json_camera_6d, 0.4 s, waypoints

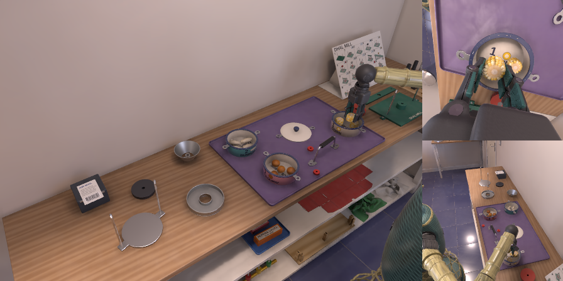R 705 -126 1650, 3 76 64, -54 -53 65, 39. Base. Camera 1087, -3 -76 -65
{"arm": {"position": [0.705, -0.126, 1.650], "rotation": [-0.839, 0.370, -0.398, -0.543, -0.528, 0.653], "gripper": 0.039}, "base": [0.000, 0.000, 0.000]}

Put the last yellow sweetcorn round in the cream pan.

{"arm": {"position": [0.705, -0.112, 1.661], "rotation": [-0.839, 0.370, -0.399, -0.543, -0.528, 0.653], "gripper": 0.038}, "base": [0.000, 0.000, 0.000]}
